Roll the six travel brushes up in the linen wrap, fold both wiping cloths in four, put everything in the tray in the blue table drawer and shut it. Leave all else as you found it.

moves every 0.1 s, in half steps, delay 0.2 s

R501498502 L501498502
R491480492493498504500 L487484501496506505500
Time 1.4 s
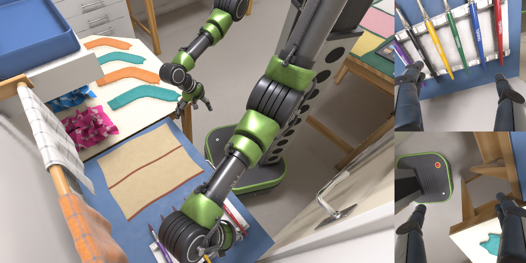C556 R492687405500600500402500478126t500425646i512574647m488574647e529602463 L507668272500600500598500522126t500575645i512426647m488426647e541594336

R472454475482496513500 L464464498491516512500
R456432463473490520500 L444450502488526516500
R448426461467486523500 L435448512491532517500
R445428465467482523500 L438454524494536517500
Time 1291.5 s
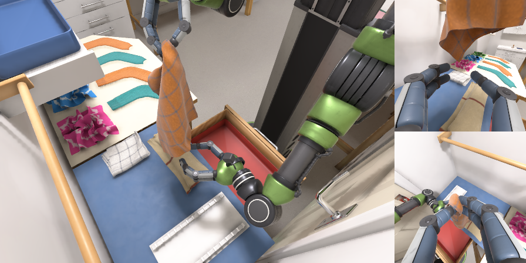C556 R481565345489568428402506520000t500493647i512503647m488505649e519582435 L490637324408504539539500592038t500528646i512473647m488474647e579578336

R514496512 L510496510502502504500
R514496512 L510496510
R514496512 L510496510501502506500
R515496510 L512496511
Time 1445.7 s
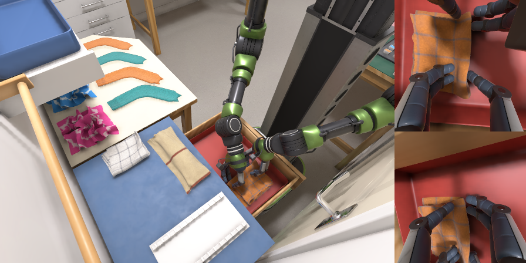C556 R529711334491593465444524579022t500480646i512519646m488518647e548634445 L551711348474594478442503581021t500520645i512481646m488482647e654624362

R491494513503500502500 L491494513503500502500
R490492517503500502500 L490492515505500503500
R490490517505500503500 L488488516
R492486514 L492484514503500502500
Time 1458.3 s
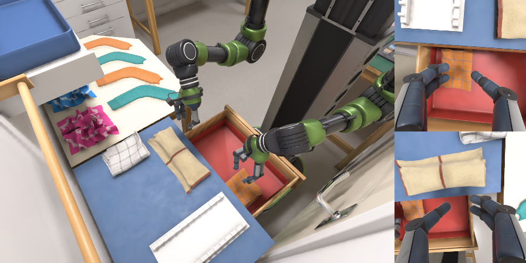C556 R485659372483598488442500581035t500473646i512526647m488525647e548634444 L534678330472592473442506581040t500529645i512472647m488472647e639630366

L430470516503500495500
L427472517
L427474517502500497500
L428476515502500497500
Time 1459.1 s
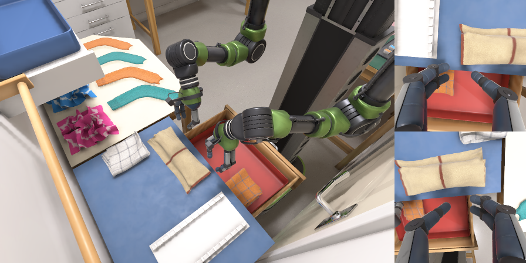C556 R485659372483598488442500581035t500473646i512526647m488525647e548634444 L507666336477595478442505581040t500529645i512472647m488472647e609634353

L425500506503500495500
L423502505
L427506502504500498500
L432504503
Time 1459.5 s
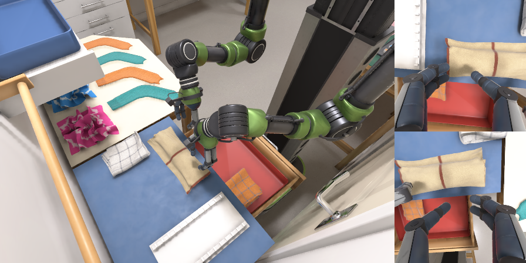C556 R485659372483598488442500581035t500473646i512526647m488525647e548634444 L495665337480596479442506581040t500529645i512472647m488472647e598633351

L446504503501500498500
L462502502501500498500
L480500501
hold
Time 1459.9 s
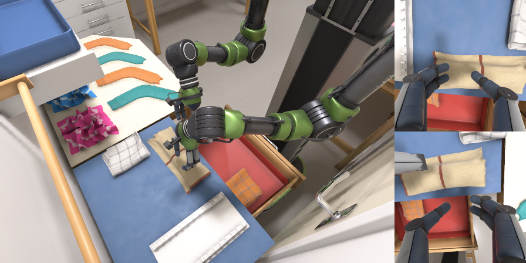C556 R485659372483598488442500581035t500473646i512526647m488525647e548634444 L481667337482596480442506581040t500529645i512472647m488472647e584630349

hold
hold
hold
hold
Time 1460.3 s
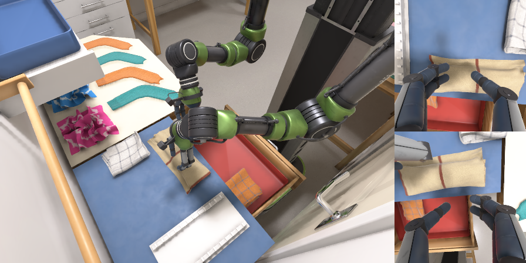C556 R485659372483598488442500581035t500473646i512526647m488525647e548634444 L479667337482597481442505581040t500529645i512472647m488472647e583629349

hold
L503498500
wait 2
B502496500
B508486500
B515473500
L494502505 B519466501
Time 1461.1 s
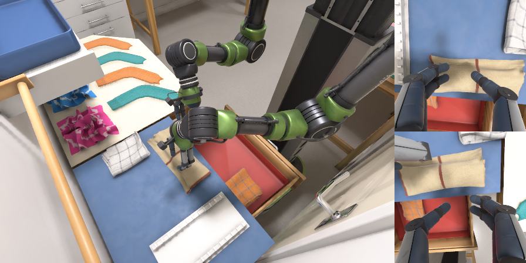C556 R484659372483598488442500581035t500473646i512526647m488525647e545634445 L478666338482596481442505581040t500529645i512472647m488472647e580629350

B517468501
B511479500
hold
hold
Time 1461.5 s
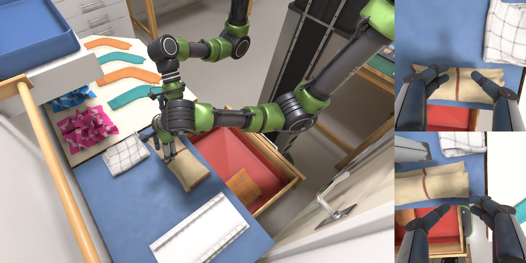C556 R468660380484598487442501581035t500473646i512526647m488525647e532634451 L462667345483597480442506581040t500529645i512472647m488472647e568629356

hold
hold
hold
hold
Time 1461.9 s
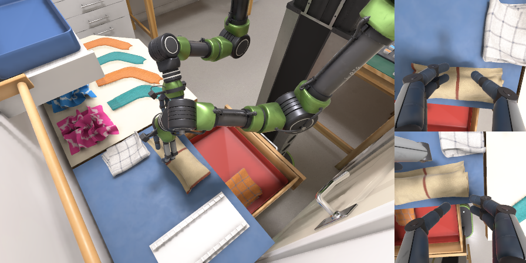C556 R472659378482598488442500581035t500473646i512526647m488525647e533634451 L466666343482596481442505581040t500529645i512472647m488472647e569630356

hold
hold
hold
hold
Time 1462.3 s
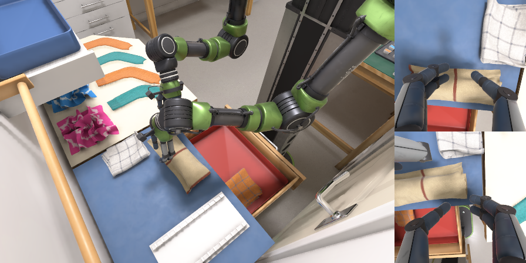C556 R469660379483598488442500581035t500473646i512526647m488525647e533634451 L464667344482597481442506581040t500529645i512472647m488472647e568629356

hold
L500500500
L496500502
L490500503
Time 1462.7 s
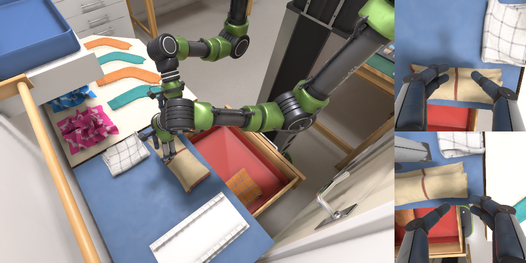C556 R470659379483598488442500581035t500473646i512526647m488525647e533634451 L464667344482596481442505581040t500529645i512472647m488472647e568629356

L480500508501500498500
L466502510
L452502512501500498500
L445504512503500500500
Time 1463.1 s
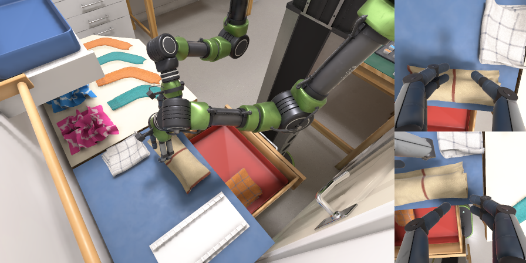C556 R470659379483598488442500581035t500473646i512526647m488525647e533634451 L461667345483597481442505581040t500529645i512472647m488472647e564628356

L441504514504500498500
L441504514
L440504516504500498500
L442506516
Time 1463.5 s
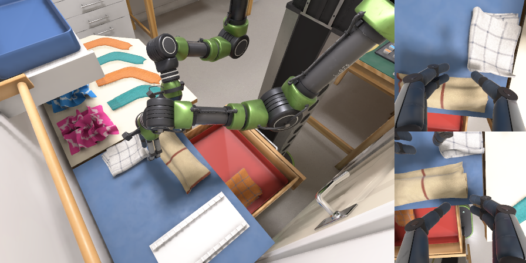C556 R470659379483598488442500581035t500473646i512526647m488525647e533634451 L451668347484597483442505581040t500529645i512472647m488472647e557625355

L441508517503500500500
L443514518501500498500
L446516518501500498500
L450518519
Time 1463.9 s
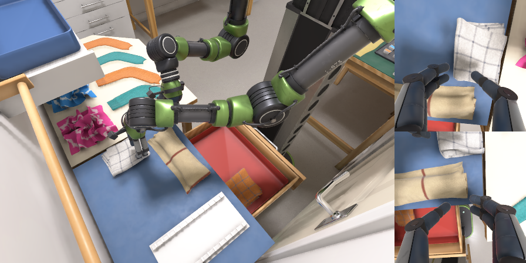C556 R470659379483598488442500581035t500473646i512526647m488525647e533634451 L440670350486598484442505581040t500529645i512472647m488472647e546619355

L458516517503500500500
L468514514
L481508509
hold
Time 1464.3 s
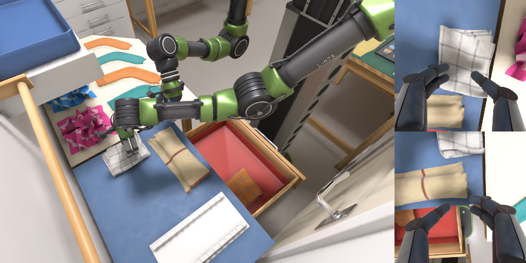C556 R470659379483598488442500581035t500473646i512526647m488525647e533634451 L430674353487598486442505581040t500529645i512472647m488472647e534609355

hold
hold
L503502500
L501506498
L501510498
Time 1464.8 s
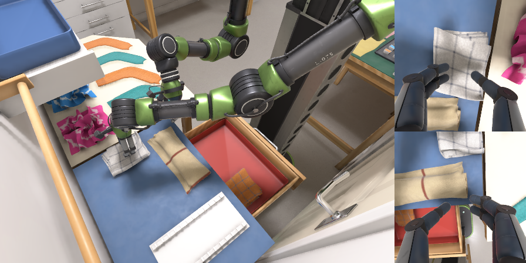C556 R470659379483598488442500581035t500473646i512526647m488525647e533634451 L429674354487598486442504581040t500529645i512472647m488472647e532608355

L501512498
L503514500
L504516498
L504518498
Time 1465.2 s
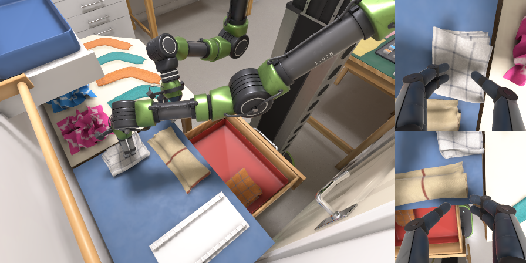C556 R470659379483598488442500581035t500473646i512526647m488525647e533634451 L429676354487598486442504582040t500529645i512472647m488472647e532608355

L504518498
L504518498
L504514498
L501512498
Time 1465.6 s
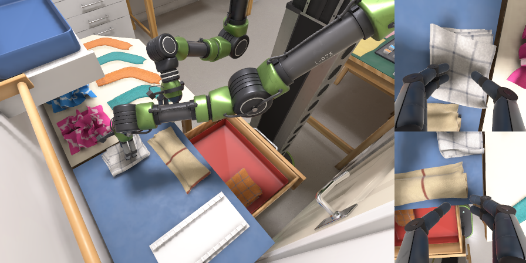C556 R470659379483598488442500581035t500473646i512526647m488525647e533634451 L429680353487598486442504581040t500529645i512472647m488472647e531607355

L501506498
L503504500t500501500
hold
Lm500499500
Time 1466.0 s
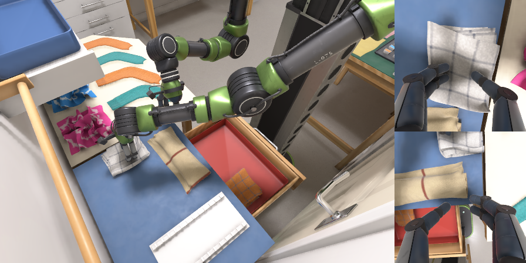C556 R470659379483598488442500581035t500473646i512526647m488525647e533634451 L429682353487598486442504581040t500529645i512472647m488472647e531606355

Lt500501501
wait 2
L507502497
L509502494t500502500
L513504489
L515504486t500501500
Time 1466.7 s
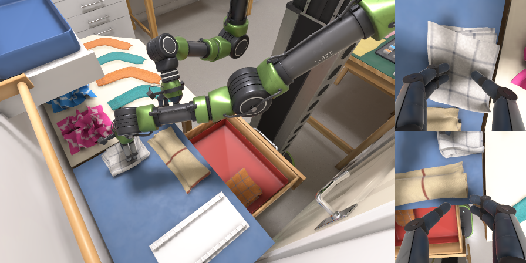C556 R470659379483598488442500581035t500473646i512526647m488525647e533634451 L429682353487598486442504582041t500529646i512472647m488472647e531607355

L518502481
L519502479
L521504478t500499500
L519504479
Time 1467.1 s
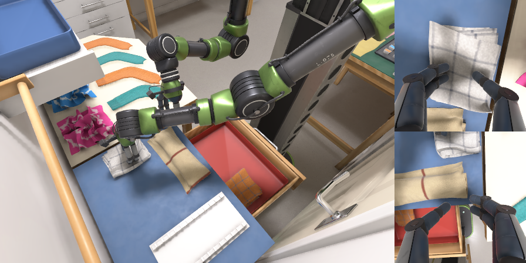C556 R470659379483598488442500581035t500473646i512526647m488525647e533634451 L431682351486598486442504582043t500531645i512472647m488472647e533609354

L519504479
L519502479t500498500
L518502478
L518504478
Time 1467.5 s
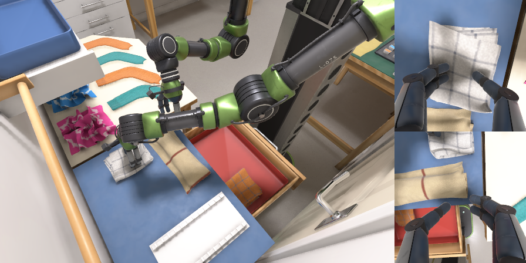C556 R470659379483598488442500581035t500473646i512526647m488525647e533634451 L434682347486598486442504582042t500531645i512472647m488472647e536611353

L519504479
L519504479
L521504478
L521502478
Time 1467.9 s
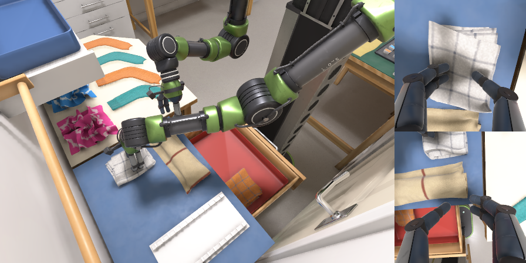C556 R470659379483598488442500581035t500473646i512526647m488525647e533634451 L436682343486598486442504582041t500530645i512472647m488472647e538613351

L521504478
L519504479t500498501
L518504481
L518504481
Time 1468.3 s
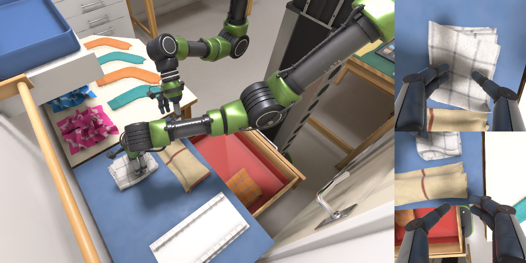C556 R470659379483598488442500581035t500473646i512526647m488525647e533634451 L439682340486598486442504582041t500530645i512472647m488472647e541615350

L514504483t500499500
L512504486
hold
hold
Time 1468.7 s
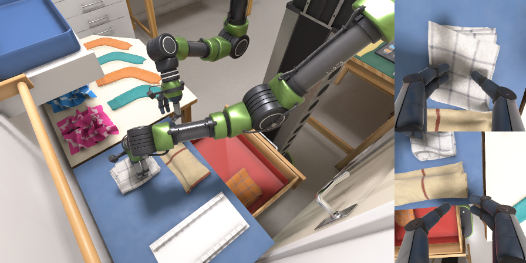C556 R470659379483598488442500581035t500473646i512526647m488525647e533634451 L441682337486598486442503581040t500529646i512472647m488472647e543616349

Lt500500499
hold
Lt500501500
Rt500496500i500504500m500504500 L506502499t500505500i500496500m500496500
R498500496t500493500i500507500m500508500 L510494497t500506500i500495500m500494500
R494502488i500507500 L515486496t500507500m500494500
R487504481501500498500 L520470492
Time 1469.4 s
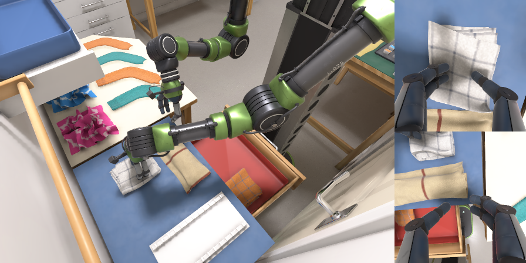C556 R470659379483598488442500581039t500471646i512527647m488527647e533634451 L442682336487598486442504581044t500531645i512470647m488470647e543616349

R481506472 L526460487t500501500m500499500
R472506463502500497500 L540460482m500501500
R466510454502500497500 L548466478t500498500
R461512451502500497500 L557478474502500501500
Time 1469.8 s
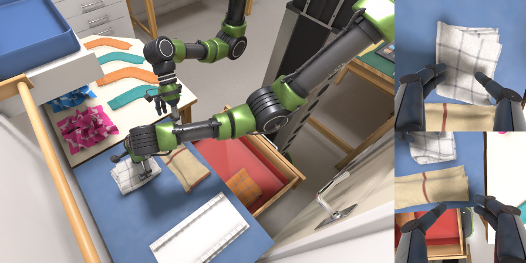C556 R468660376484598488442500581049t500467646i512533647m488533647e530634449 L445678335487598486442504582053t500536645i512467647m488466647e546618349

R460512449502500497500 L559484473503500502500
R458512448502500497500 L561490472
R459512447 L560492474504500501500
R458512448501500498500 L556496476
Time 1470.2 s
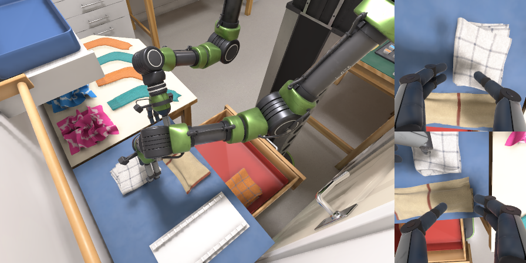C556 R461662367486599490442500581050t500466646i512533647m488533647e521633441 L454673330486598487442503582051t500534645i512467647m488467647e555623349

R459512451502500497500 L550496481
R457510450 L541496487502500501500
R457510450502500497500 L532496493
R457510450502500497500 L526498499
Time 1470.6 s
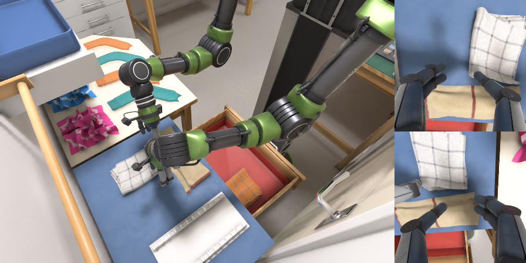C556 R453665358488599492442500581050t500466646i512533647m488533647e512630433 L464672326485598489442501582050t500534645i512467647m488467647e563627348

R456510452502500497500 L519498504501500498500
R456508452 L516500509
R458508453501500498500 L514500512
R456508452502500497500 L510498514
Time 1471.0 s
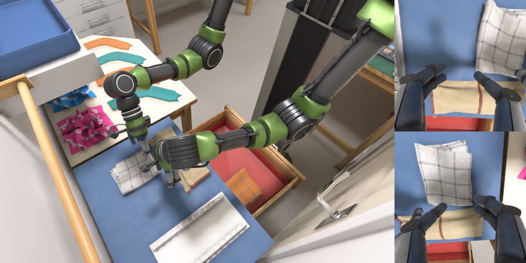C556 R445667348491599494442500581050t500466646i512533647m488533647e503625424 L469672325485598489442500582050t500534645i512467647m488467647e567628349

R456510452502500497500 L506498516501500498500
R457510450502500497500 L495500524
R462512453 L484502533500500497500
R472510463501500498500 L471502541500500497500
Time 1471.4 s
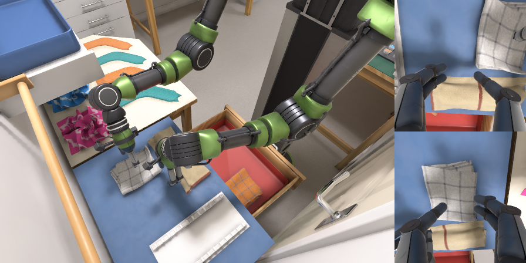C556 R437669339493600495442500581050t500466646i512533647m488533647e494618415 L470672327485598490442500582050t500534645i512467647m488467647e569629350

R486508475 L460502545
R494506484 L454502548501500498500
R499506487498500499500 L452502550502500497500
R498506489 L455502546
